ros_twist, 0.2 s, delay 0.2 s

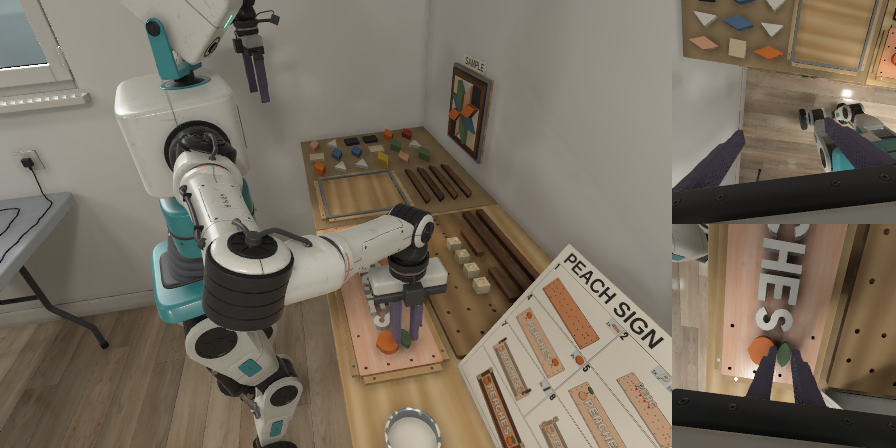R 314 -450 24, 0 0 -100, 96 -28 0, 23. L 289 340 321, 0 0 -100, 0 -100 0, 128. Base. Camera 26 -865 635, 30 77 -56, 91 -42 -8

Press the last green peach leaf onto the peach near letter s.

right_twist: {linear: {x: 0.000, y: 0.000, z: 0.000}, angular: {x: 0.00, y: 0.00, z: 0.00}}
right_gripper: {position: 0.034}
left_twist: {linear: {x: 0.000, y: 0.000, z: 0.000}, angular: {x: 0.00, y: 0.00, z: 0.00}}
left_gripper: {position: 0.128}
cmd_vel: {linear: {x: 0.000, y: 0.000}, angular: {z: 0.00}}
